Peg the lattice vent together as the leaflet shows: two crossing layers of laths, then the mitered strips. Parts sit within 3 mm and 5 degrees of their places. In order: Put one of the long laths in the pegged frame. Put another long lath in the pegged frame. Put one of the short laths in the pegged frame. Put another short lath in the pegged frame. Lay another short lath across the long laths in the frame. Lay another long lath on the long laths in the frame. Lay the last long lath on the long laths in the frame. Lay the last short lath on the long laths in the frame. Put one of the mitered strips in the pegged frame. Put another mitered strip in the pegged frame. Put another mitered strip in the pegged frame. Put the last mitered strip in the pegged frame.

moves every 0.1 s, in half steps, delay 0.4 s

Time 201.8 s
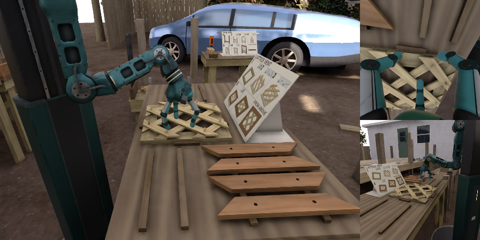C526 R501591435498600500406498534087t500448652i545526652m455526653e426550420

R603512414497506497500
R602516415500506497500
R592518422
R579522435500504497500
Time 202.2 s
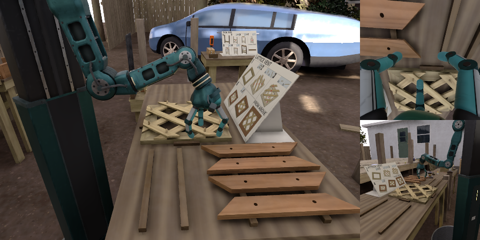C526 R523590417498600501409498541087t500448652i545526652m455526653e444548421

R553520457
R527516479
R510510496
R503506500
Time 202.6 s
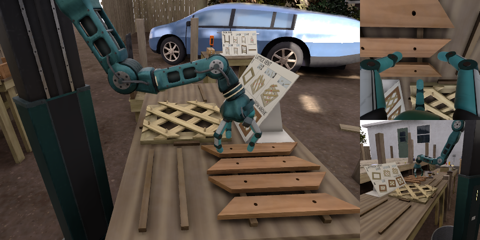C526 R543593399499600501411499545087t500448652i545526652m455526653e463541415

R501502501499500499500
hold
hold
hold
